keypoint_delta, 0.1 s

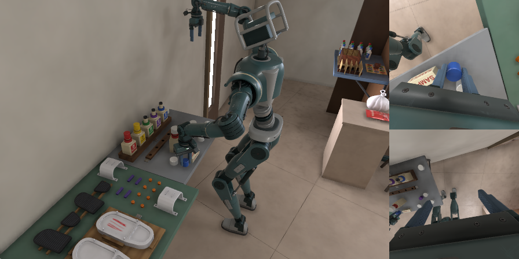R 13 522 1763, 0 100 0, 42 0 91, 110. L -39 945 1035, 0 100 0, -91 0 -42, 33. Base. Camera 985, 1 58 81, 100 -1 0

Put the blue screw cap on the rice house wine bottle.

R500500500 L503467527533500508467499490 B500500500
